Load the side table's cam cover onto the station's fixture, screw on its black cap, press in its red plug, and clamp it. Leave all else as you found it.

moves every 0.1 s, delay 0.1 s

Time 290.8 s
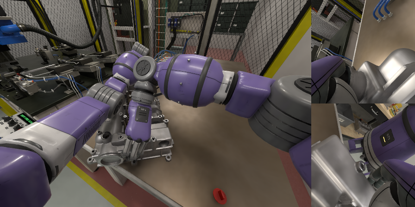C539 R477576295457590497516505401052t515514624i521581626m504581625r487579622e549528279 L460578408466594495516501401058t515492626i520419625m504418625r487418621e454552319 E526539

R503500500
R509500501t500501500
R511500502t500505500i500495500m500495500r500495500
Ri500494500m500495500
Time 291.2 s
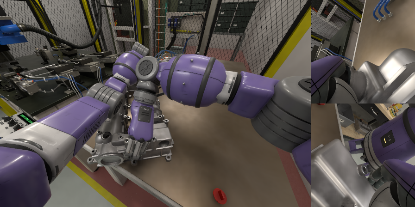C539 R480576295457590497516505401049t515515624i521578626m504579625r487579622e551528279 L460578408466594495516501401058t515492626i520419625m504418625r487418621e454552319 E526539

Rt500505500i500494500m500495500r500495500
R500500500t500501500i500493500m500495500r500494500
Rt500499500i500499500m500495500r500494500
Rt500504500i500496499m500499500r500494500 Lt501462493i500528494
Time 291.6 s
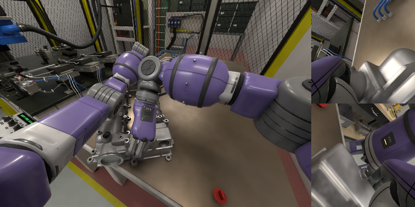C539 R481576295457590497516504401041t515518624i521573626m504573626r487572622e552528278 L460578408466594495516501401058t515492626i520419625m504418625r487418621e454552319 E526539

Rt501512498i500493498m500499499
Rt501518496i500489497m500497498r500497499
Rt501517496i500488497m500495498r501496499
R500500500501500500500t501514497i499487497m500493498
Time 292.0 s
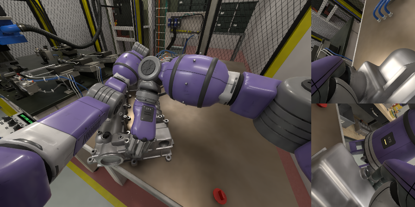C539 R480576295457590497516504401036t515522623i521573625m504573625r487569622e552528278 L460578408466594495516501401058t515492626i520419625m504419625r487418621e454552319 E526539

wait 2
Rt501507499i500493499m500497499r500498500
Rt500501500i501500500m500501500r500501500
Rt500499500i500501500
Rt500499500i500502500m500502500r500502500
Rt500498500i500502500m500502500r500503500
Rt500498500i500502500m500503500r500504500
Rt500494501i500505500m500505500r501509500
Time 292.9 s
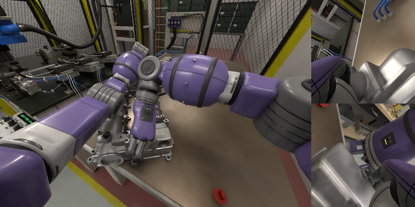C539 R480576295457590497516505401041t515520623i521575626m504575625r487571622e552528278 L460578408466594496516501401058t515492626i520419625m504419625r487418621e454552319 E526539

Rt500494501r501510500
Rr500507500
hold
R497501499499500500500
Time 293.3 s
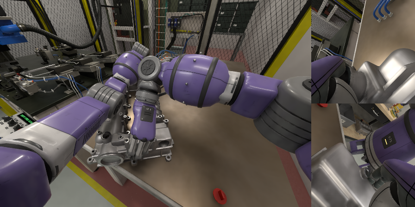C539 R480576295457590498516505401051t514514624i521580626m504580625r488581622e552528278 L460578408466594496516501401058t515492626i520419625m504419625r487418621e454552319 E526539

R492503498498500499500
R490507498
R494511499
R499510500
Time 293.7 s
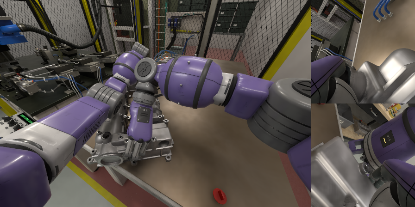C539 R478578295458591496516503401052t514513624i521580626m504580625r487581622e549529279 L460578408466594496516501401058t515492626i520419625m504419625r487418621e454552319 E526539

hold
R500501500
Rt501504500i500497500m500497500r500497500
Rt501506500i500495500m500495500r500495500
